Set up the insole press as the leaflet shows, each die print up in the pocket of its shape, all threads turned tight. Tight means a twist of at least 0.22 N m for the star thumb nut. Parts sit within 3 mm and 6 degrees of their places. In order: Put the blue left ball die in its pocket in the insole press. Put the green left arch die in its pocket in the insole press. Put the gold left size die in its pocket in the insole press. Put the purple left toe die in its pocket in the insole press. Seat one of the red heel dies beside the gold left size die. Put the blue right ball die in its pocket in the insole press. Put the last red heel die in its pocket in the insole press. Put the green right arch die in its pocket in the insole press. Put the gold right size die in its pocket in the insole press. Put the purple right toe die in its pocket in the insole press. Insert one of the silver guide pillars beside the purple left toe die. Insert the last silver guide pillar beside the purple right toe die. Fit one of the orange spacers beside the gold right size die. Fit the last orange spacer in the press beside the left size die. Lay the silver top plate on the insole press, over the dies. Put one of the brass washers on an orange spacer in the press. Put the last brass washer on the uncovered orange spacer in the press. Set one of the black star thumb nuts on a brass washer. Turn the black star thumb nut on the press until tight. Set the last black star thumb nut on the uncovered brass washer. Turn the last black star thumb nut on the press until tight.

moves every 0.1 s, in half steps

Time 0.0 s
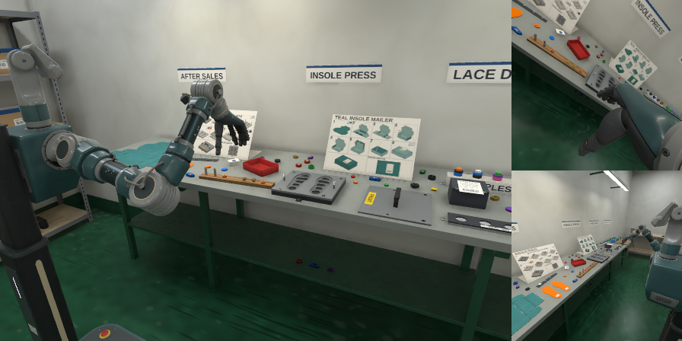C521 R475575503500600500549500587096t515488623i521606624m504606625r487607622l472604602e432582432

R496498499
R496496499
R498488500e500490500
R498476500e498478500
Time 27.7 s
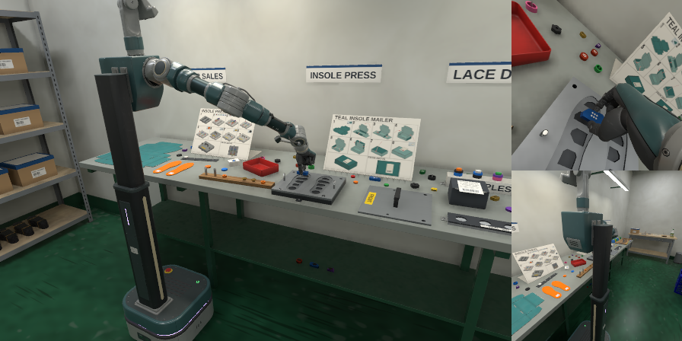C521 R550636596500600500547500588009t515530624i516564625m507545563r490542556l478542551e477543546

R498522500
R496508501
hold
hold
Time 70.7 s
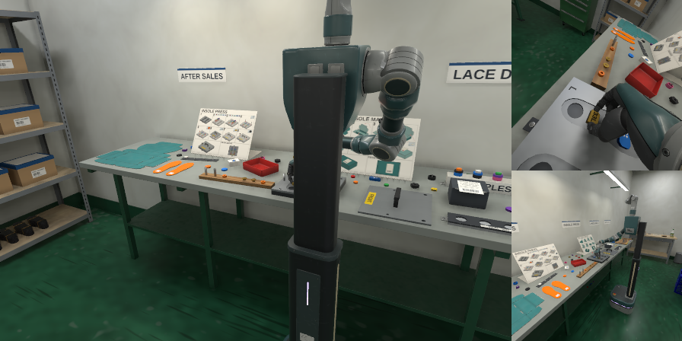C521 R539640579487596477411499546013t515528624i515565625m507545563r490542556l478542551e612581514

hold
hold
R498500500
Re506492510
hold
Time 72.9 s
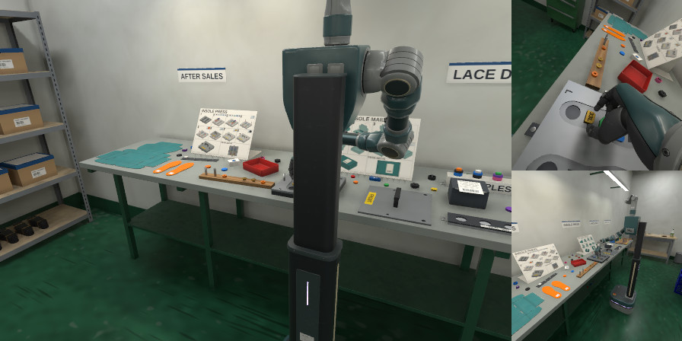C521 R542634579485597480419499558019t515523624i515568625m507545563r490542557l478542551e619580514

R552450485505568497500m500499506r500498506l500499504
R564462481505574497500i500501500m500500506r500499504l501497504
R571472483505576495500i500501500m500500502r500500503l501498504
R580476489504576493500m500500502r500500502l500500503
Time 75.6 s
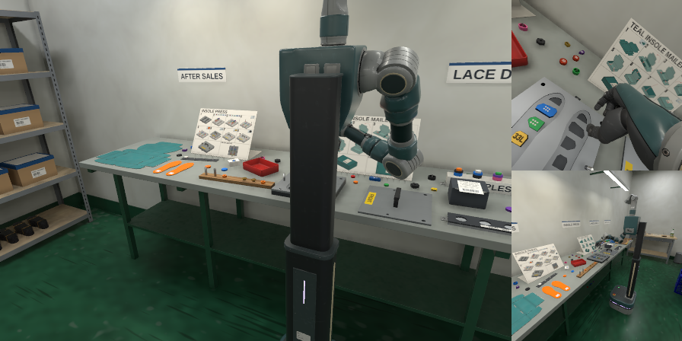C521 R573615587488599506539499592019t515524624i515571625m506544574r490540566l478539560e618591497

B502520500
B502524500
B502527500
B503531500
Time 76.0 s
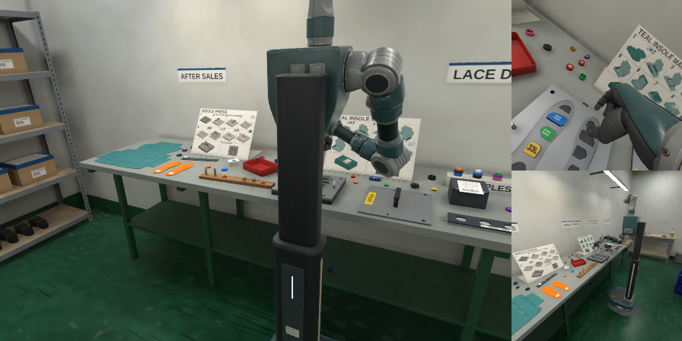C521 R564615593488599506539499592019t515524624i515571625m506544574r490540566l478539560e610591502

B503534500
B504537500
B504540501
B504543501
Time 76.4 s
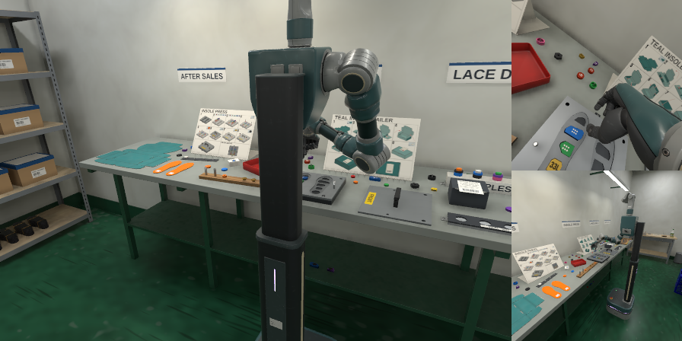C521 R550615602488599506539499592019t515524624i515571625m506544574r490540566l478539560e597591511

B504546500
B505549500
B505552500
B505555500
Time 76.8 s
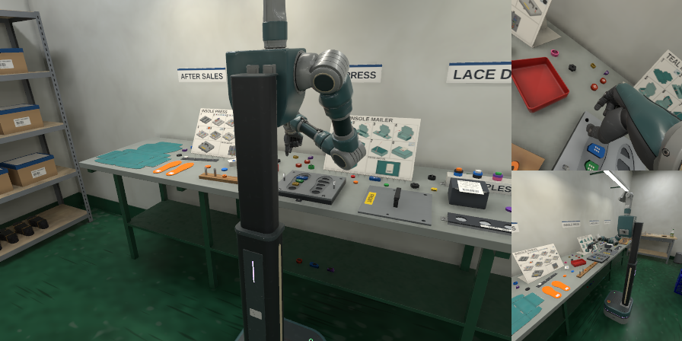C521 R535615612488599506539499592019t515524624i515571625m506544574r490540566l478539560e580591522

B505557500
B506559500
B506560501
B506562500
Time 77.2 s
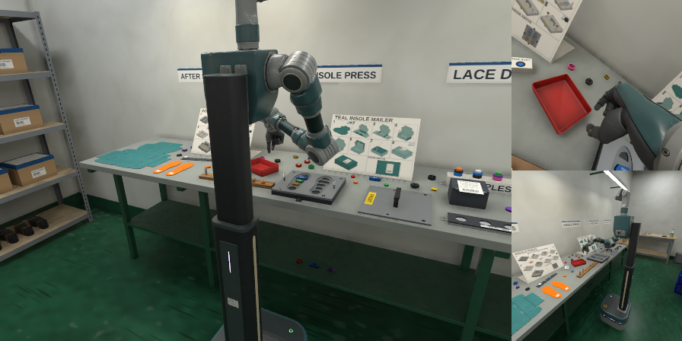C521 R512615627488599506539499592019t515524624i515571625m506544574r490540566l478539560e560591536

B506564500
B506566500
B507568501
B507569501
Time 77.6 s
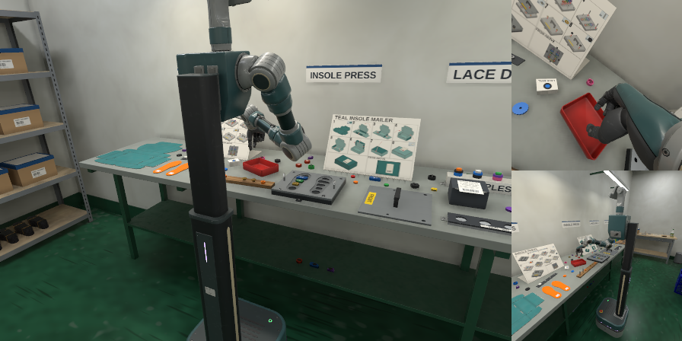C521 R488615643488599506539499592019t515524624i515571625m506544574r490540566l478539560e537591551

B507570500
B506570500
B506570500
B507571500
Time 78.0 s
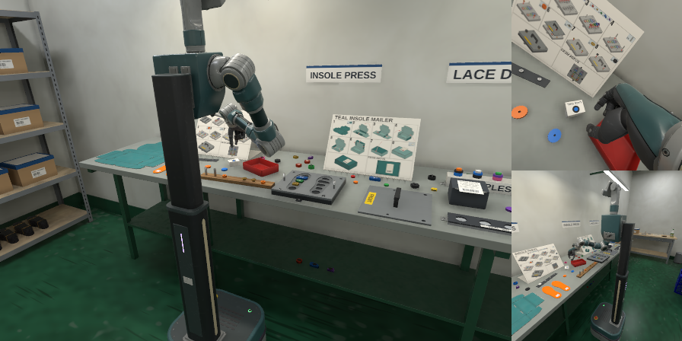C521 R463615659488599506539499592019t515524624i515571625m506544574r490540566l478539560e512591568

B507571500
B507571500
B507571501
B507571501
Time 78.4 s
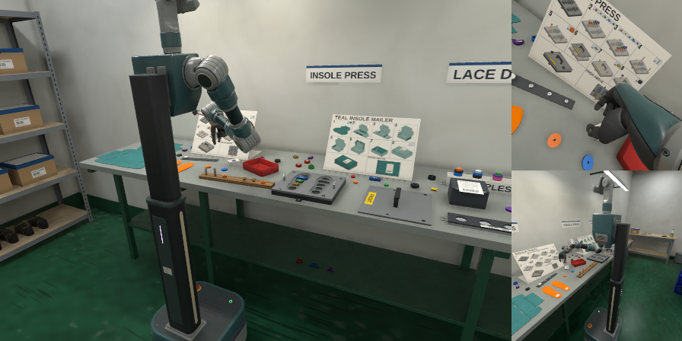C521 R438615676488599506539499592019t515524624i515571625m506544574r490540566l478539560e487591585

B507570501
B507569500
B506568500
B506567500
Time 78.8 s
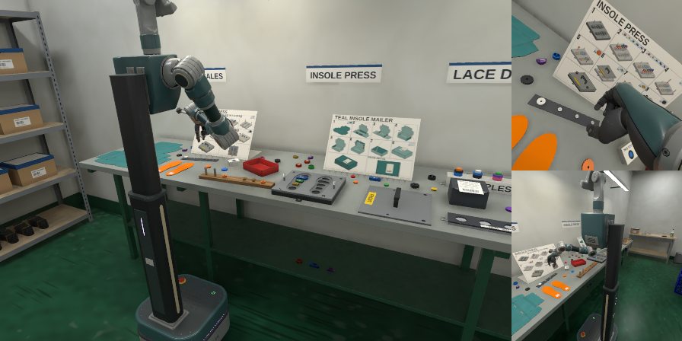C521 R414616693488599506539500592019t515524624i515571625m506544574r490540566l478539560e462591601

B506566500
B506564500
B506562500
B506560501
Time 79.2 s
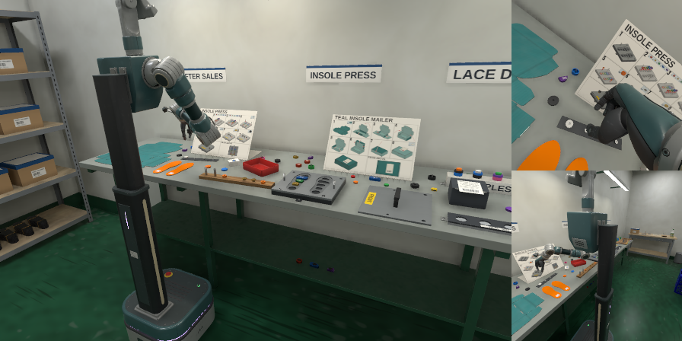C521 R391615708488599506539499592019t515524624i515571625m506544574r490540566l478539560e439591616

B506558500
B505556500
B505554500
B505551501
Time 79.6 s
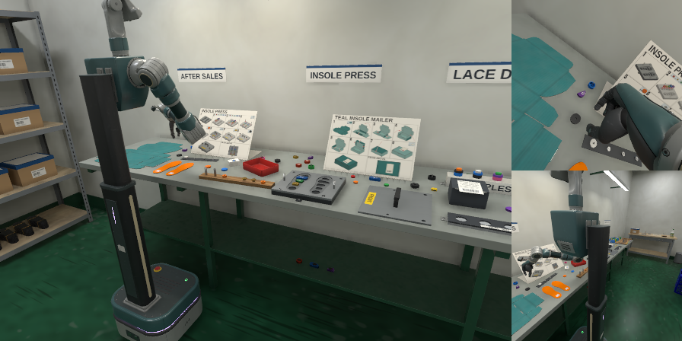C521 R371615721488599506539499592019t515524624i515571625m506544574r490540566l478539560e419591630

B505548500
B505546500
B504543500
B504540500
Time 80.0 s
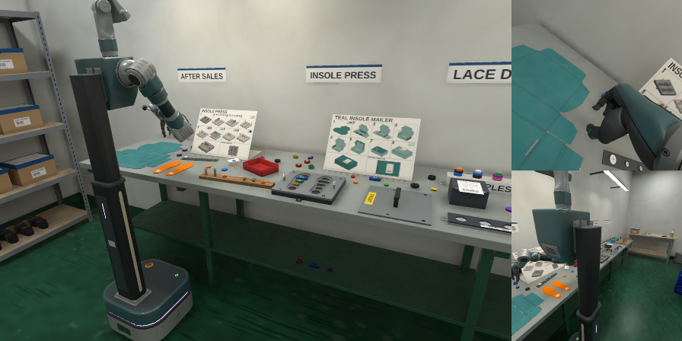C521 R355616731488599505539500592019t515524624i515571625m506544574r490540566l478539560e403591641

B503536500
B503533500
B503529501
B503526500
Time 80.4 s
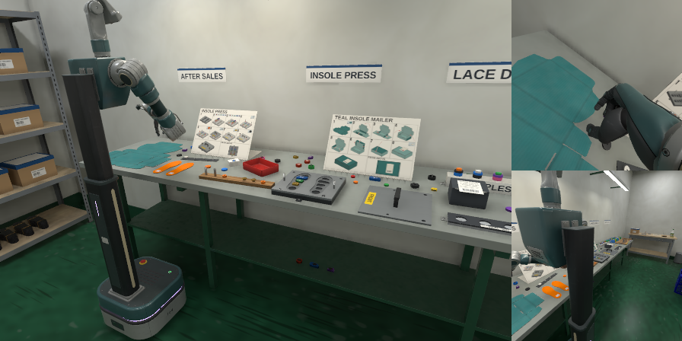C521 R344615739488599506538499592019t515524624i515571625m506544574r490540566l478539560e391591649

B502523500
B501519500
B501515500
B501512500
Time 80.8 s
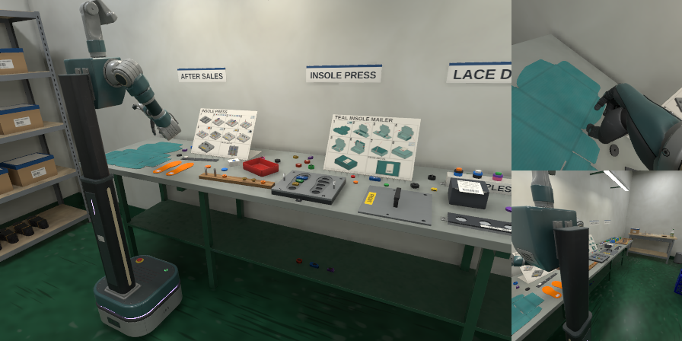C521 R337615743488599506539499592019t515524624i515571625m506544574r490540566l478539560e384591653

B501508500
B501504500
hold
hold
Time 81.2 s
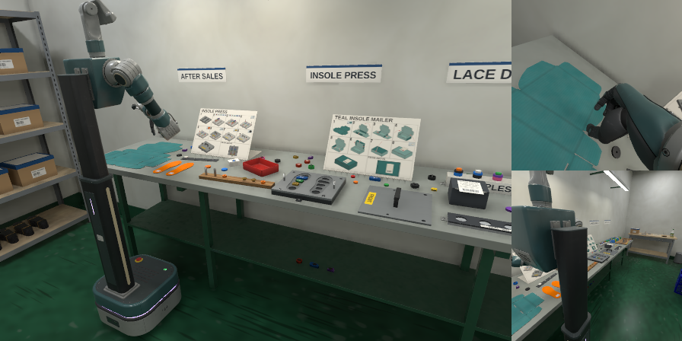C521 R336615744488599506539500592019t515524624i515571625m506544574r490540566l478539560e382591654

hold
hold
hold
R503506503500514500500
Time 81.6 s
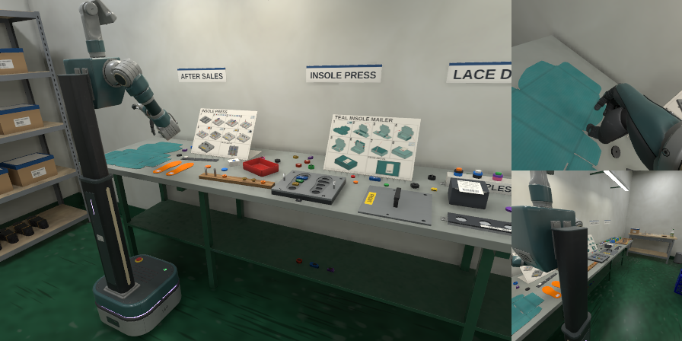C521 R337615744488599506539499592019t515524624i515571625m506544574r490540566l478539560e382591654

R511512506500532498500
R519520506497552495500
R528524504495566495500
R539526498495574495500e447506517
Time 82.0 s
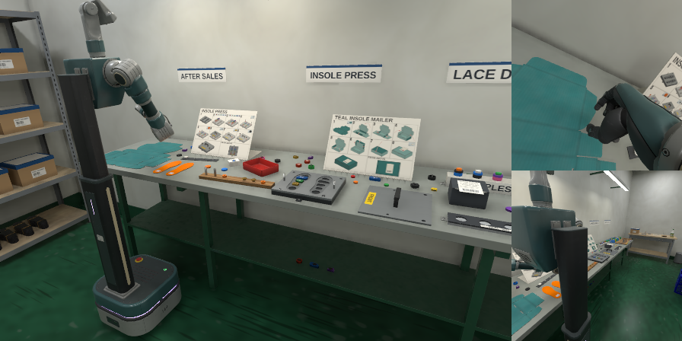C521 R341619745492599507567501574019t515524624i515571625m506544574r490540566l478539560e374593656

R550526497495576495500e458498522
R560528499495578495500e486482538
R571528505493578496500e512466556
R579530515492576498500e520456566
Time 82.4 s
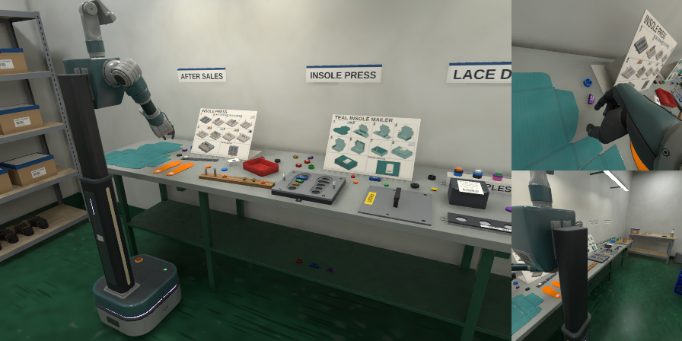C521 R356626745498600504598501520019t515524624i515571625m506544574r490540566l478539560e370590663

R579532521492574498500e514450569
R569532521494568499500e504450564
R555530520496558501500e497452559
R534530512498540502500e496462544
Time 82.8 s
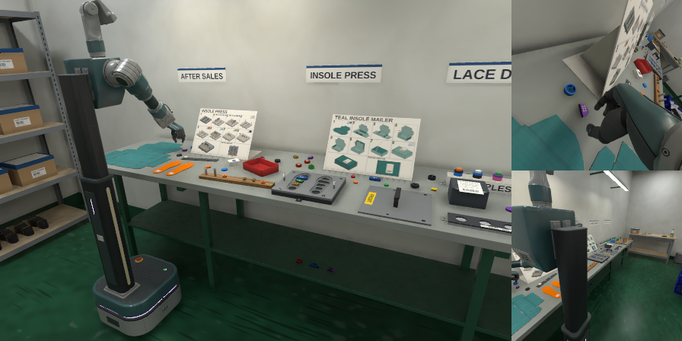C521 R369634750499600500597501475019t515524624i515571625m506544574r490540566l478539560e372580676

R519528506498524500500e496474530
R508520502500510500500e497486516
hold
hold
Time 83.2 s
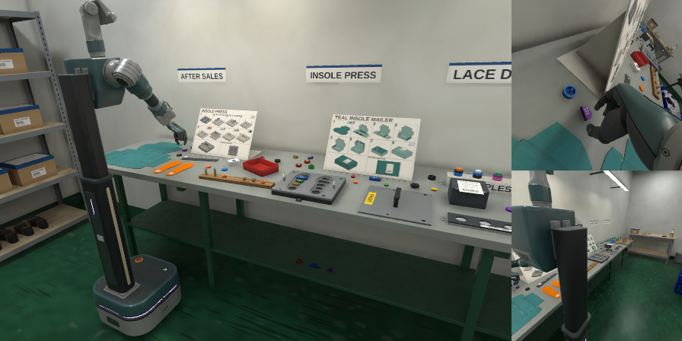C521 R371637750499600499595501468019t515524624i515571625m506544574r490540566l478539560e371576680

hold
hold
hold
R500498498
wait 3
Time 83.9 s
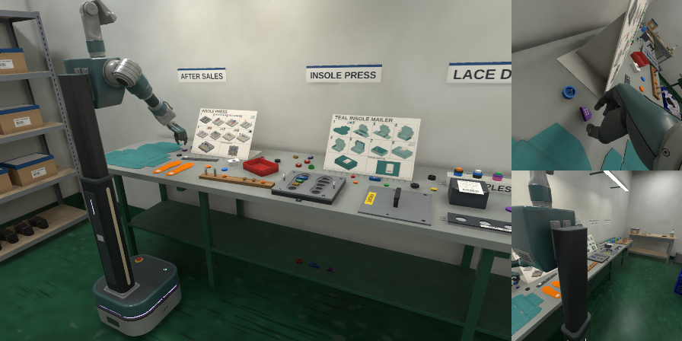C521 R371637750499600499595501468019t515524624i515571625m506544574r490540566l478539560e372576680

R500480500500488500500e521494498
R502460500498472500500e546490496
R502450500496450499500e564490487
R497452497494434499500e568492478
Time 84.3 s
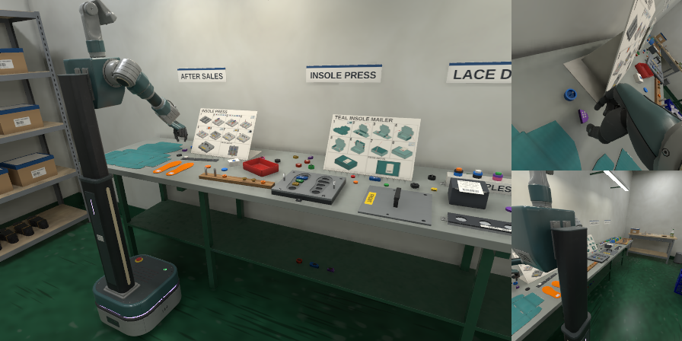C521 R372631751499600498599501487019t515524624i515571625m506544574r490540566l478539560e380575678

R493462494494424499500e570492472
R489474494496422499500e568488470
R490486492496422499500
R490492492496422499500
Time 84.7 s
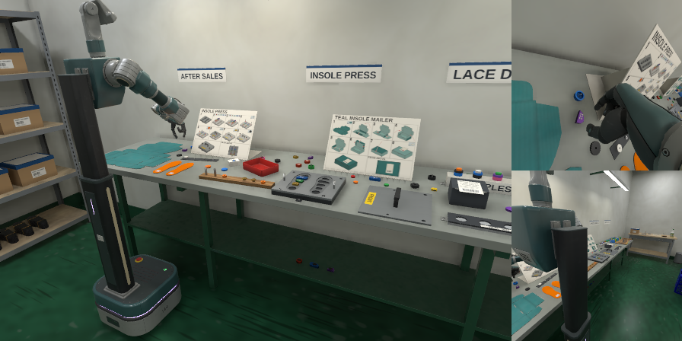C521 R371625750502600496593500536019t515524624i515571625m506544574r490540566l478539560e394573672

R491498494496422499500
R495502497497422497500
R500504498497422497500
R508504502498422498500
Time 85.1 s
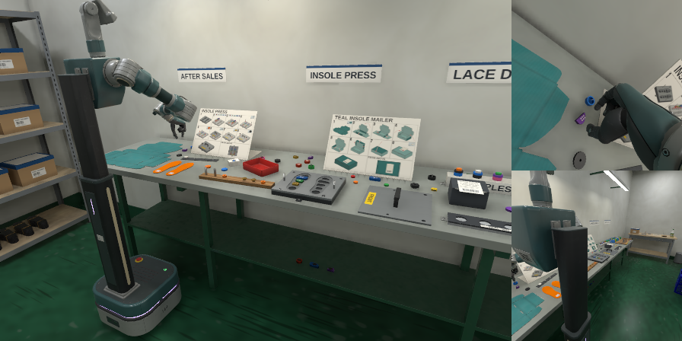C521 R370625749507600496553500585019t515524624i515571625m506544574r490540566l478539560e406570664

R515504505498422498500
R519508506498422498500
R519512506498422498500
R519518506500422498500e541452491
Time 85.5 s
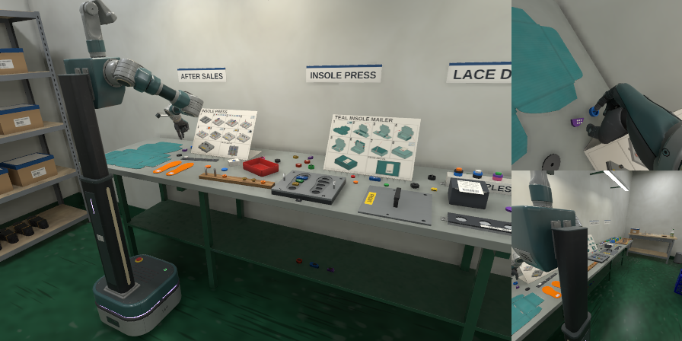C521 R374627750511599500498501600019t515524624i515571625m506544574r490540566l478539560e417562658

R510528500503426497500e531456501
R503538495503434497500
R496540491502452498500
R495534493502472498500
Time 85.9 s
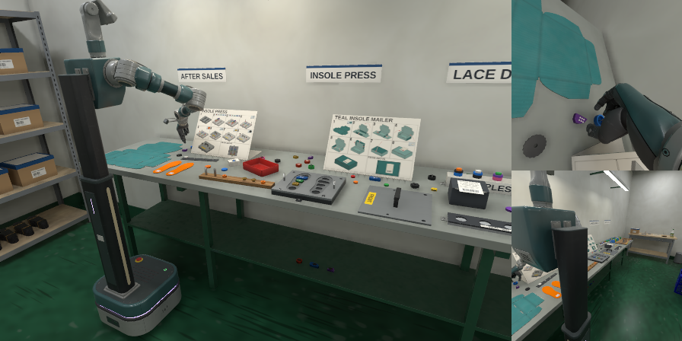C521 R375634750511599507453499588019t515524624i515571625m506544574r490540566l478539560e421555659

R495522495500486500500
hold
hold
hold
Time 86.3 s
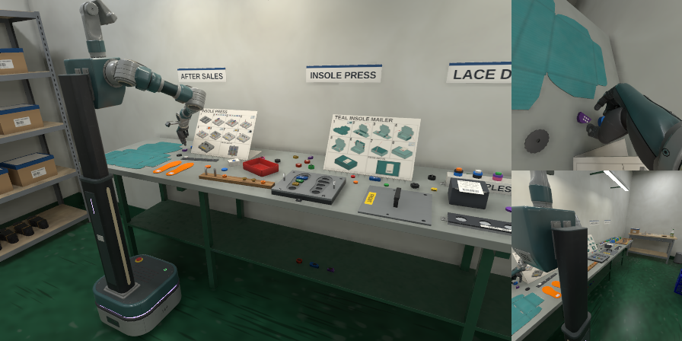C521 R375637749511599507448499585019t515524624i515571625m506544574r490540566l478539560e421555660

R496514499
R496528499
R496534499
R496532499
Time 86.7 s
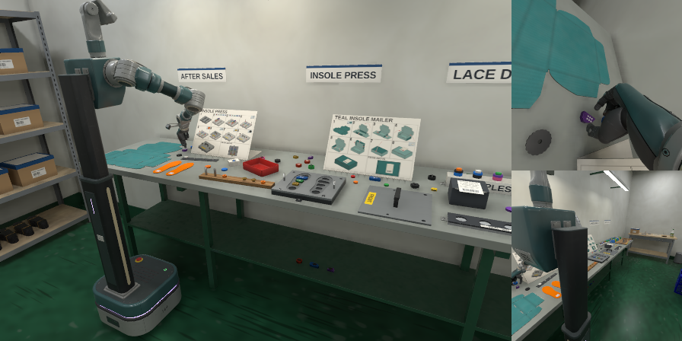C521 R375641749511599507448499585019t515524624i515571625m506544574r490540566l478539560e419557660

R496530499
R498524498t500502500i500497500
R498514500t500507500i500492500
Rt500511500i501488500
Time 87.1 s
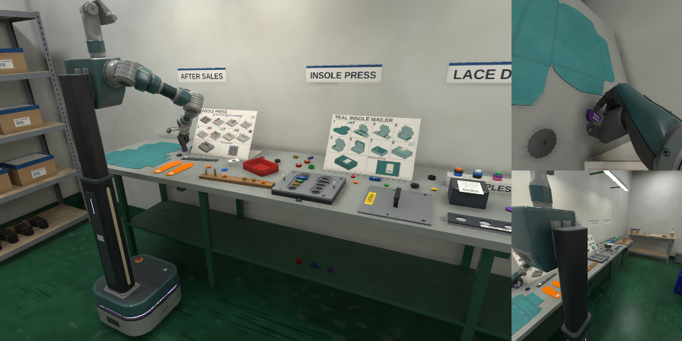C521 R375647749511599507448499585015t515526624i515567625m506544574r490540566l478539560e417560661

Rt500501500i500497499
R497498497t501506499i501493498m500500498r500500499l501500498
Rt501513496i502487496m500500497r500500497
R498496498t501517495i502485495m500500497l501500497
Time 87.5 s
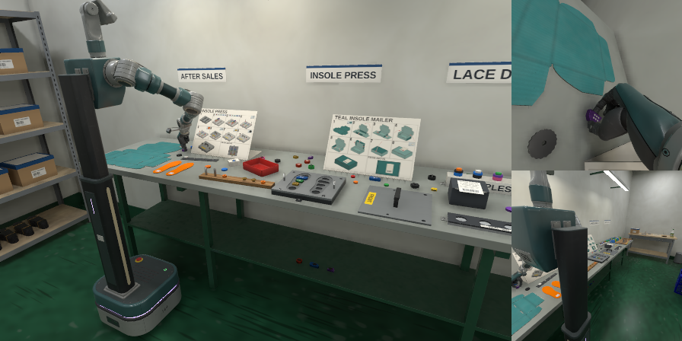C521 R375647749511599507448499585007t515530624i516561625m507544573r490540564l479539558e417560661

R496480499500498498500m500500497r500500497
R497458497500494498500t502517495i503485495m500500497r500500497l500500498
R499428487500480500500m500500497r500500497l500500498
R506414473500466500500m500500497r500500497l500500498
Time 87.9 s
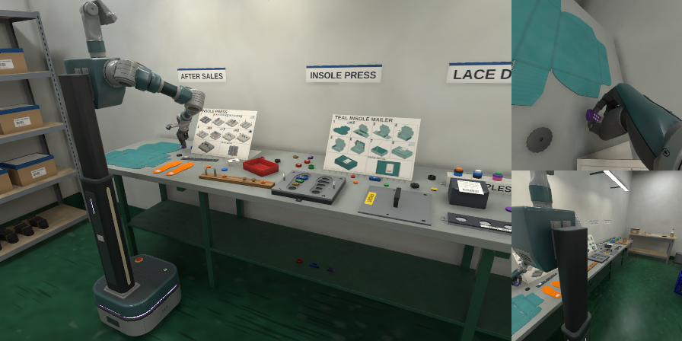C521 R374641749511599508445500583006t515531624i516561625m507544569r490540561l479539556e421555660

R517432459500454500500
R525466444498448500500t502516495m500500497r500501497l500501498
R522482439498442500500
R507484438498436502500m500500497l500501498
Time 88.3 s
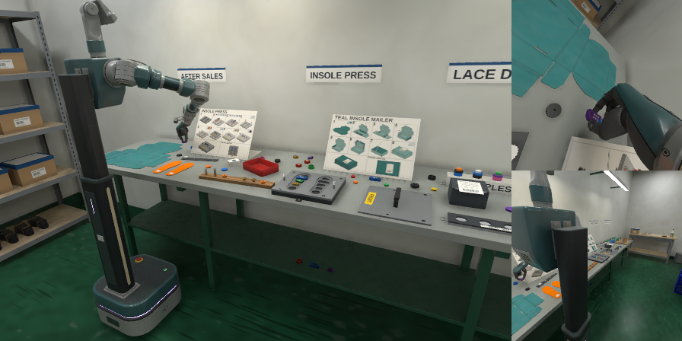C521 R379629738508599512417500556006t515532624i517562625m507544566r490541558l479540553e428545654

R496482444500430502500
R495480458500428502500m500501498r499501499l500501498e498504500
R497482475498436500500
R500486492498452500500
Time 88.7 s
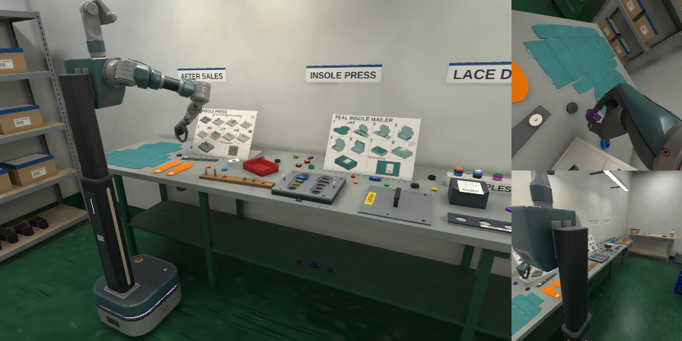C521 R379625730501599515401500511007t515532624i517561625m507545563r490541556l478541551e429545653

R501496496498470500500r500502499
R500498498500486500500
hold
hold
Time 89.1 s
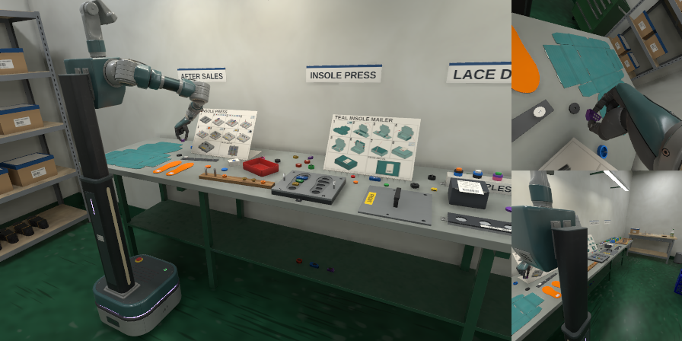C521 R380624729499599514400500496007t515532624i517561625m507545563r490543556l478542551e428546655

hold
hold
B500497500
B500494500
B499490500
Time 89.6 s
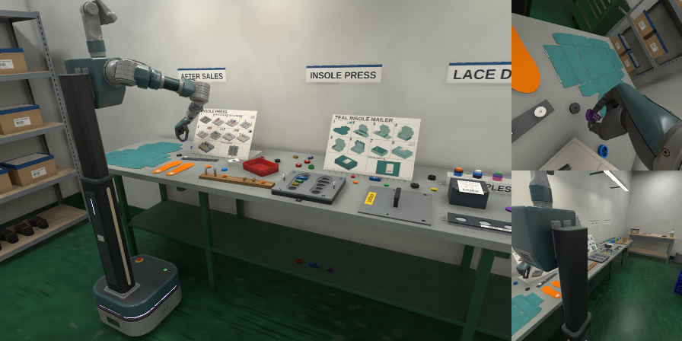C521 R380624729499599514400500497007t515532624i517562625m507545563r490543556l478542551e428546654

Rt503516495i501485495 B499487500
B499484500
B499481500
B499477500
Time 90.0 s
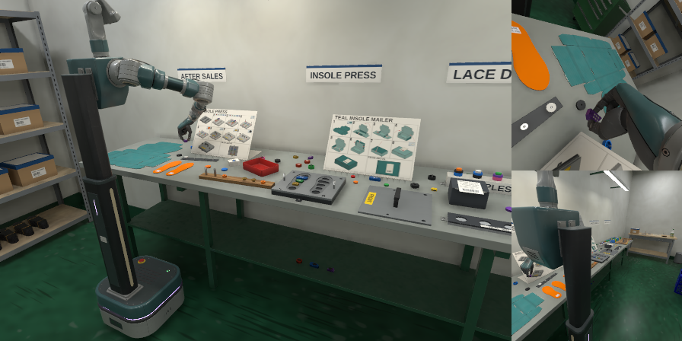C521 R385624726499599514400500497007t516532624i515562625m507545563r490543556l478542551e434546651

B498474500
R498500498 B498471500
B498469499
B498466499
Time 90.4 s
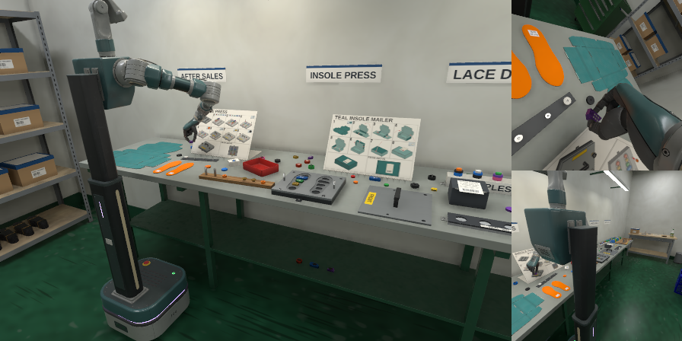C521 R395625720499599514400500497007t517532624i515562625m507545563r490543556l478542551e444546644

B498464500
B498461500
B498458500
B497456500
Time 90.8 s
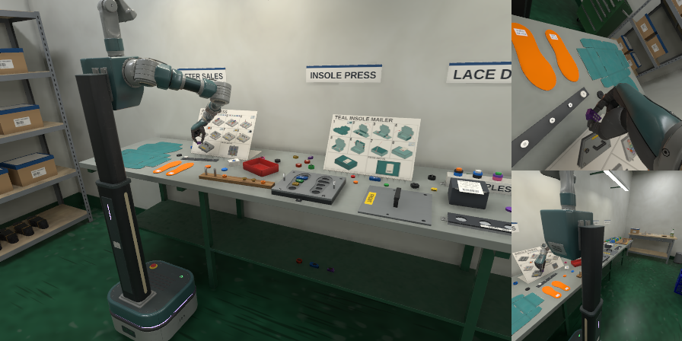C521 R408625712499599514400500497007t517532624i515562625m507545563r490543556l478542551e458546636

B497454500
B497452500
B497450500
Rt500516495 B497449500
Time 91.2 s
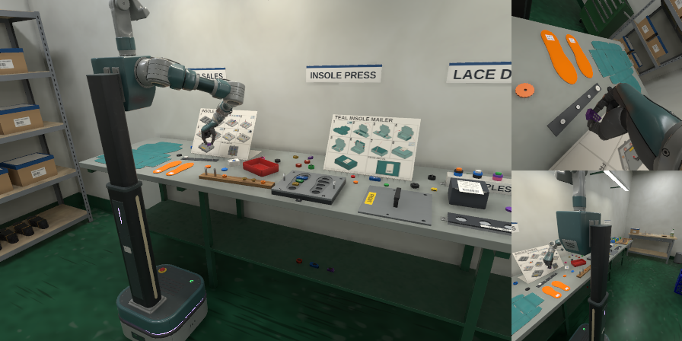C521 R427625700499599514400500497007t517532624i515562625m507545563r490543556l478542551e475546625

B497448499
B497446499
B496445500
B496444500
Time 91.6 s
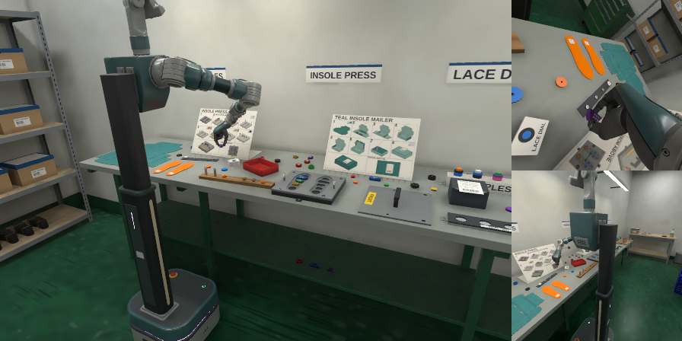C521 R444625690499599514400500497007t516532624i515562625m507545563r490543556l478542551e494546613

B497444500
B497443500
B497443500
B496443500
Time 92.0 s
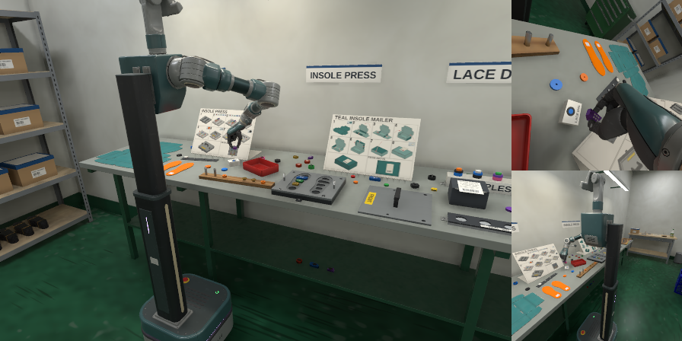C521 R467625676499599514400500497007t516532624i515562625m507545563r490543556l478542551e515546601

B496443499
B496443500
B497444500
B497445500
